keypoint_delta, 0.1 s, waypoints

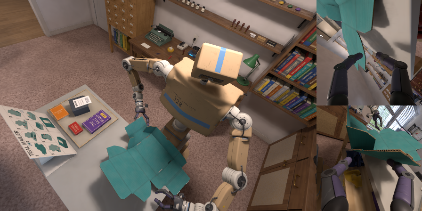R 32 977 540, 25 25 -93, -76 -54 -35, 88, tips 0 -52 146, 0 52 146. L 140 952 75, -88 36 32, 5 74 -67, 32, tips 0 25 146, 0 -24 147. Base. Camera 1932, 12 79 59, 99 -15 0

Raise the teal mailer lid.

R500500500502503501496497498t500500500i500501500 L478503520499497503499504497t500499500i500501500 B500501500
